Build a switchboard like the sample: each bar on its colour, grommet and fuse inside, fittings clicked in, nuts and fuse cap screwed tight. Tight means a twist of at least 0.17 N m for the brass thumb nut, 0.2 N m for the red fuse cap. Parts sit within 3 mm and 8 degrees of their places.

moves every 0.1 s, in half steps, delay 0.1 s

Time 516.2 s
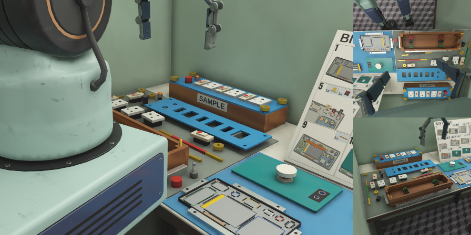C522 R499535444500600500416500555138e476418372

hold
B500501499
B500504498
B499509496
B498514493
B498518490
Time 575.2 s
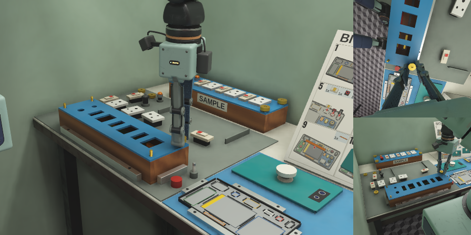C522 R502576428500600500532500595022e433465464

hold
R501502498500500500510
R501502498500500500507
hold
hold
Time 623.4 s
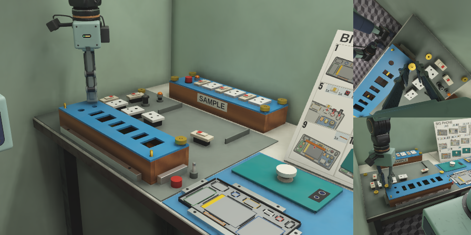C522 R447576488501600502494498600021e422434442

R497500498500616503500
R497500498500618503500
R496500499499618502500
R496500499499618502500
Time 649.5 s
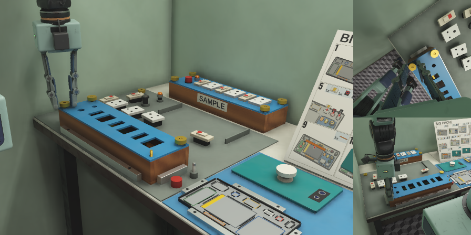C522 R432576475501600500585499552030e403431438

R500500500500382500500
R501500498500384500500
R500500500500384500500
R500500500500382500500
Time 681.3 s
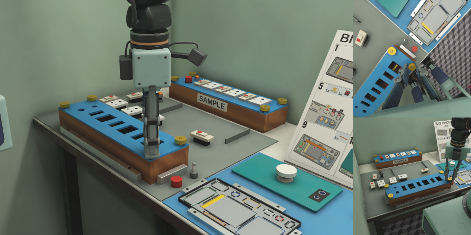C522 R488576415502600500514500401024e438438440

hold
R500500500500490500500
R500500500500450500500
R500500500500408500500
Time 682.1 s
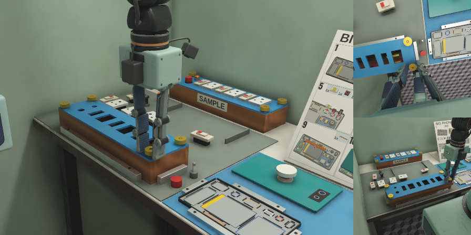C522 R488576415501600501581500441030e441433432

R500500500500384500500
R500500500500382500500
R498500499500380500500
R500500500500382500500
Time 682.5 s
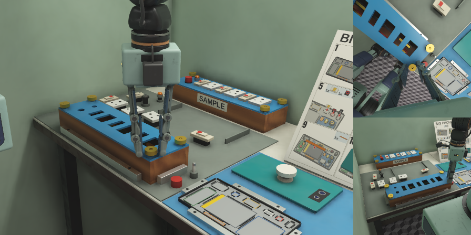C522 R488576415500600500597500525030e445430423

R500498500500384500500
R500498500500382500500
R498500499500382500500
R500500500500384500500
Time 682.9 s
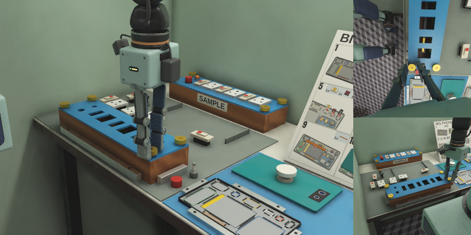C522 R488576415500600500541500591030e447428415

R500500500500382500500
R501500498500384500500
R501500498500384500500
R500500500500382500500
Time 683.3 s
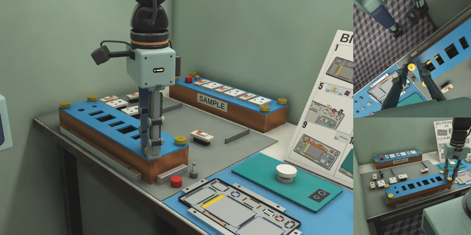C522 R488576415501600500455501590030e450427408

R500500500500384500500
R500500500499382502500e506500477
R500500500499384502500
R500500500500382500500
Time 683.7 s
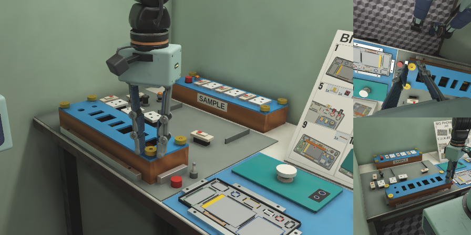C522 R488576415501600500402501522030e452426402

R498500499500384500500
R498500499500382500500
R500500500500382500500
R500500500500384500500
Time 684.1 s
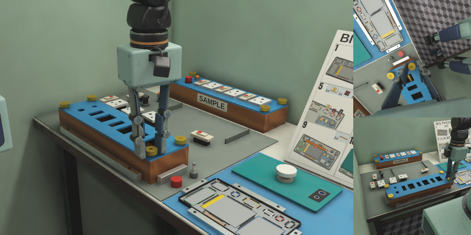C522 R488576415501600500422500438030e454427395

R500500500500382500500
R500500500500382500500
R500500500500384500500
R500500500500390500485
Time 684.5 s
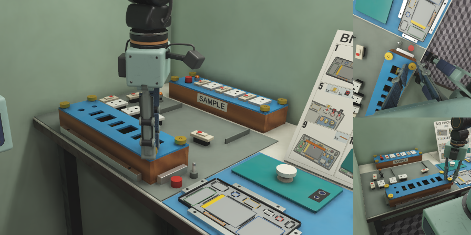C522 R488576415501600500498500400030e457428387

R501500498500430500500
hold
hold
hold
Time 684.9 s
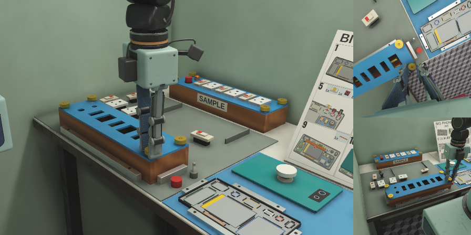C522 R488576415501600500549500413023e459429382

hold
hold
hold
R499502502500548500500
R499502502500598500500
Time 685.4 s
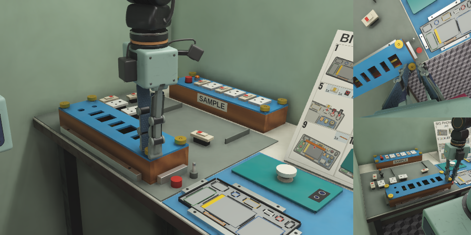C522 R488576415501600500549500413023e459429382

R500502500500616500500
R500502500501618498500
R500502500501620498500
R500502500500620500500
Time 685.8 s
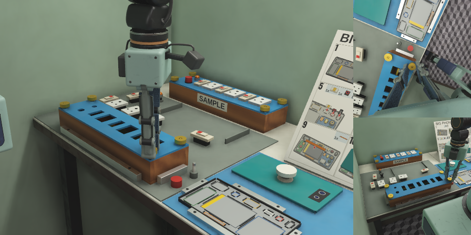C522 R488576415501600500472500404023e456427390

R500500500502620501500
R500500500502618501500
R500500500500618500500
R500500500500618500500
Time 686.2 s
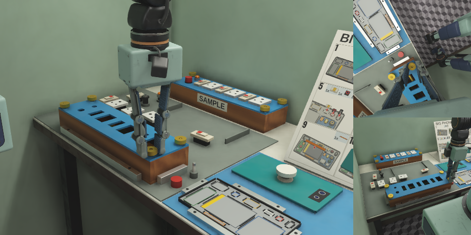C522 R488576415501600500408501462023e454427396

R500500500500618500500e488498541
R500500500500618500500
R499500502500618500500
R499500502500616500500
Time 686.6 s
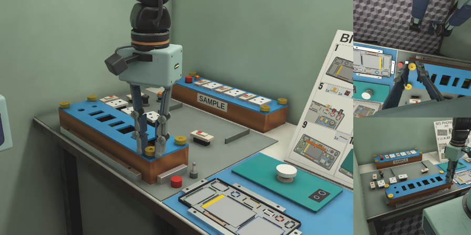C522 R488576415501600500412501548023e452426404

R499500502500616500500
R499500502500616500500
R499500502500616500500
R499500502500618500500
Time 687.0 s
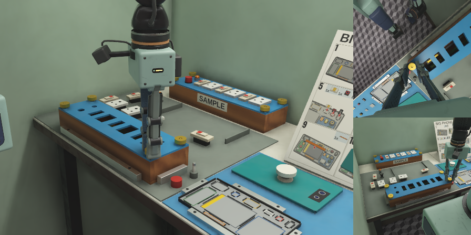C522 R488576415501600500481500598023e449427411

R499500502502618501500
R499502502502616501500
R499502502500616500500
R499502502500618500500
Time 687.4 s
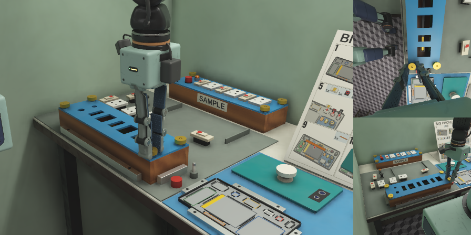C522 R488576415500600500564500577023e447428418

R499502502500620500500
R500502503500618500500
R500502503500618500500
R500502503500618500500
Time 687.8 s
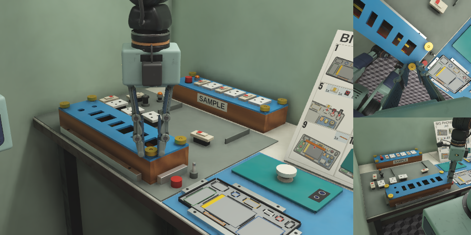C522 R488576415501600500600499499023e444431426

R499502502500618500500
R499502502500618500500
R500502503500616500500e479528549
R500502503500610500500
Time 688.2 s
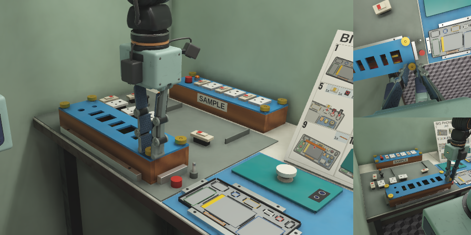C522 R488576415501600500562499422023e440435435

R500502503500570500500
hold
hold
hold
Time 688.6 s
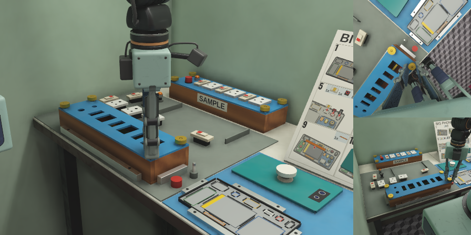C522 R488576415501600500514500401023e437439441

R502502501500500500510
R502502501500500500507
hold
R498500499
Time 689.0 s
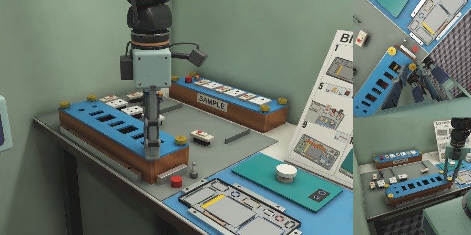C522 R489576415502600500514500401033e438439441

R498500499500472500500
R498500499500426500500
R498500499500394500500
R500500500500382500500
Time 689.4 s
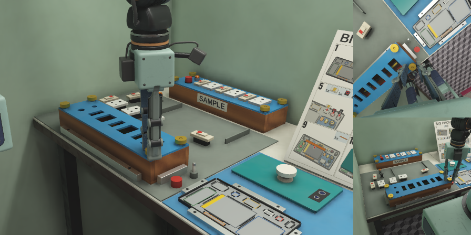C522 R488576415501600500538500407030e439437438

R500500500500382500500
R500498500500382500500
R500498500500382500500
R500500500500384500500
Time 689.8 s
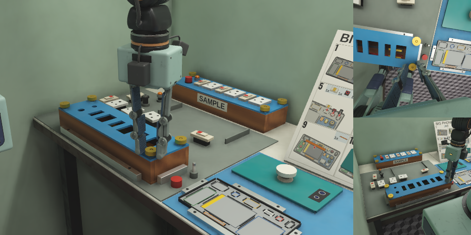C522 R488576415501600500596499471030e442432429

R501500498500382500500
R500500500500382500500
R500500500500384500500
R500500500500384500500
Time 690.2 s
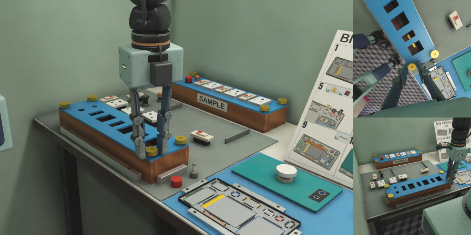C522 R488576415500600500583499555030e446429420

R500500500500382500500
R500500500500384500500
R500500500500384500500
R498500499500384500500
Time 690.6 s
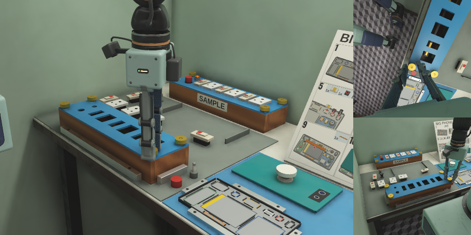C522 R488576415500600500510500599030e449428412

R498500499500384500500
R500500500498384499500
R501500498498384499500
R500500500500384500500
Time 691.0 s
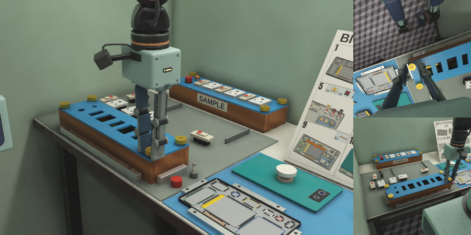C522 R488576415501600500430501571030e451427406

R500500500499382502500
R500500500499382502500
R500500500500386500500
R501500498500384500500
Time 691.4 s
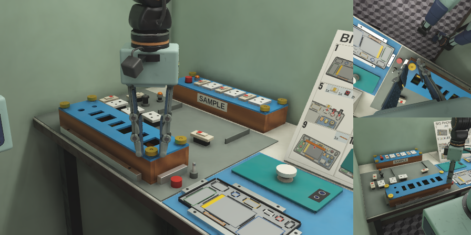C522 R488576415501600499400501491030e453427399

R500500500500384500500
R500500500500386500500e510502473
R498500499500384500500
R500502500500382500500
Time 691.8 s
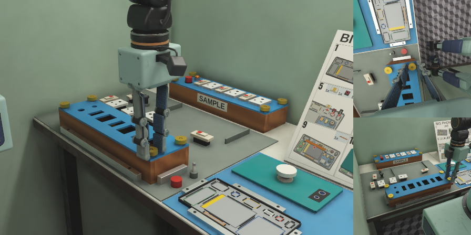C522 R488576415501600500443500418030e456427392

R500502500500384500500
R500500500500384500500
R500500500500410500484
R500500500500456500500
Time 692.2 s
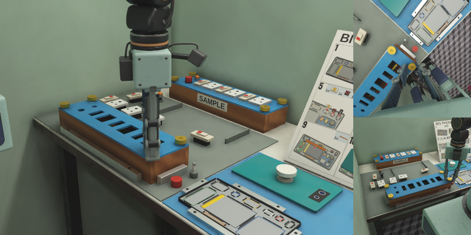C522 R488576415501600500527500404030e459429385

R500500500
hold
hold
hold
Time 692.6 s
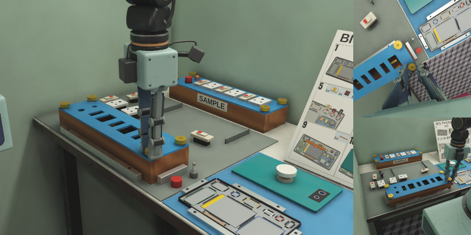C522 R488577415501600500545500411022e459429383

hold
hold
R500500500500546500500
R500500500500594500500
R500500500500612500500
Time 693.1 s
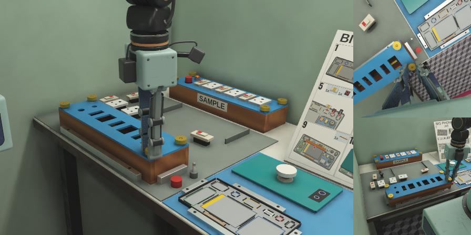C522 R488577415501600501533500405022e459429384

R500500500500612500500
R500500500500610500500
R500500500500612500500
R500500500500612500500
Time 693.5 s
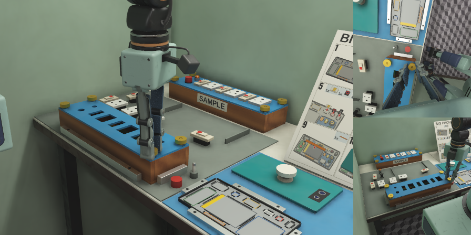C522 R488577415501600500452501412022e456427391

R500500500500610500500
R500500500500610500500
R500500500500612500500
R500500500500612500500
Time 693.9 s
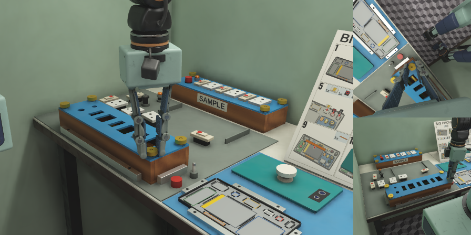C522 R488577415501600500403501478021e454427398

R500500500500612500500
R500500500500612500500e487502535
R500500500502612501500
R500500500502610501500
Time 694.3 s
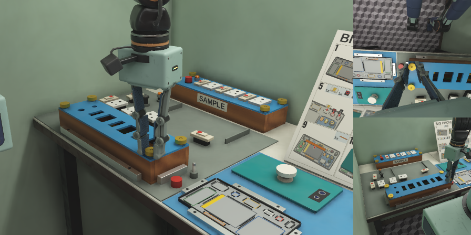C522 R488577415501600499419501558021e452427405

R500500500500612500500
R500500500500612500500
R500500500500612500500
R500500500500612500500
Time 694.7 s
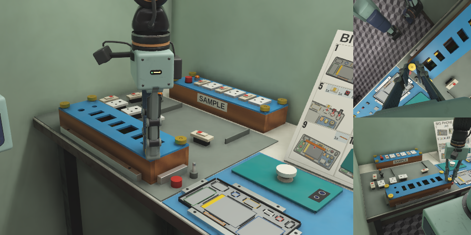C522 R488577415500600500489500599021e450427411

R500500500500612500500
R500500500500612500500
R502500501500610500500
R502500501500610500500
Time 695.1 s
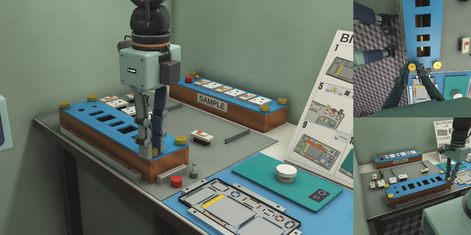C522 R488577415501600500567499574021e447429418

R500500500500610500500e484512543
R500500500500612500500
R502500501500612500500
R502500501500612500500
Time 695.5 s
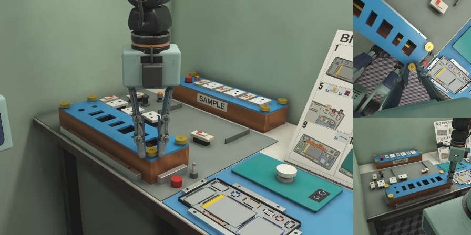C522 R488577415501600501600499500021e444431426

R502500501500612500500
R502500501500612500500
R502500501500606500500
R502500501500566500500
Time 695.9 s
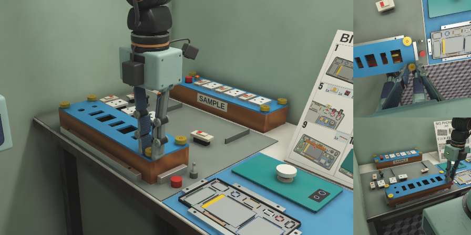C522 R488577415501600500567499426021e441435435

R502500501500526500500
hold
hold
R501498498500530500500
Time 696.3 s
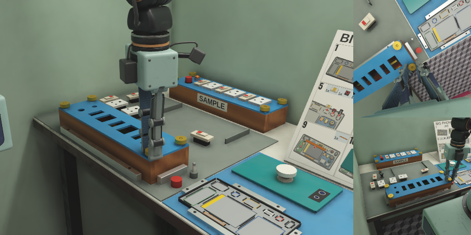C522 R488577415501600500543499410022e439437438

R501498498500556500500
R500498500500542500500
R500498500500516500500
hold
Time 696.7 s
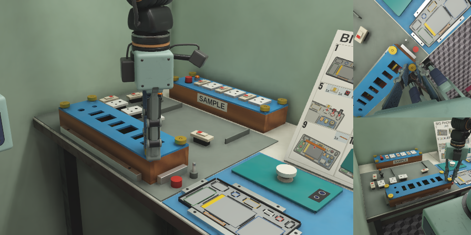C522 R489577415501600500519500402023e439439441

R500498500
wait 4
R498496499
hold
R500496500
hold
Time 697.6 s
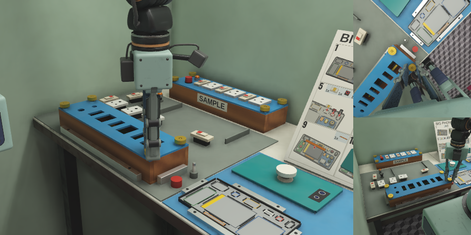C522 R489577415501600500517500401023e438439441

hold
R500498500502500501510
R500498500500500500507
R500496500500500500500
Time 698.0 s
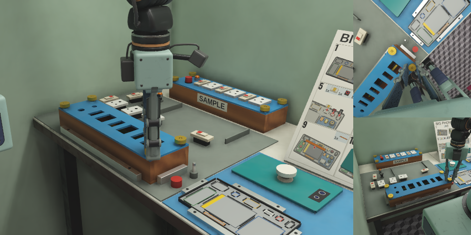C522 R489577415501600500517500402025e439439441

hold
hold
hold
hold
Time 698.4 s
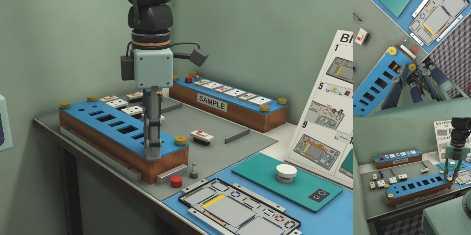C522 R489576415501600500517500402030e438438441

hold
R500502500
hold
R500502500
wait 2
R500488500
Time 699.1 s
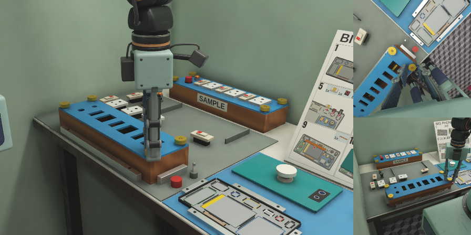C522 R489577415501600500517500402030e439439441

R502476504500498500500
R514470522500490500500
R529474545500478500532
R548482571500466500500
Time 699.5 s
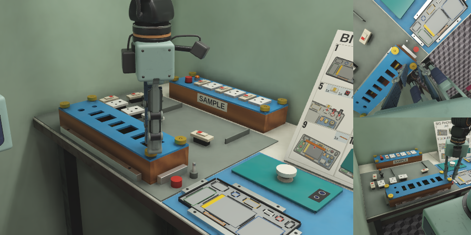C522 R490572417501600500520500402030e435437440

R558490591500458500500e503530534
R565496598500454500500e512538535
R566502604500452500500
R565514598500454500500
